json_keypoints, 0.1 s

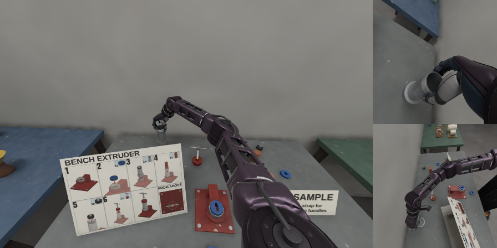R 655 -253 176, 0 -1 -100, 87 50 0, 41, tips 13 11 105, 20 65 105, 5 64 105, -8 34 50, -18 33 45. Base. Camera 123 -54 617, 65 -47 -60, -58 -81 0
{"arm": {"points": [654.7, -252.7, 295.7, 628.9, -268.6, 175.6, 681.6, -238.1, 175.7], "thumb": [12.5, 10.7, 104.5], "index": [19.9, 64.5, 105.3], "middle": [5.0, 63.9, 105.0], "ring": [-8.1, 33.6, 49.7], "little": [-17.9, 33.2, 45.0]}, "base": [0.0, 0.0, 0.000]}

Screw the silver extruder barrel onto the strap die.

{"arm": {"points": [637.8, -236.6, 345.6, 618.3, -249.5, 225.6, 657.1, -224.1, 225.6], "thumb": [14.1, 33.3, 100.4], "index": [18.8, 53.9, 103.3], "middle": [4.5, 53.9, 102.0], "ring": [-8.1, 34.1, 48.2], "little": [-17.7, 33.2, 44.3]}, "base": [0.2, 0.0, 0.000]}
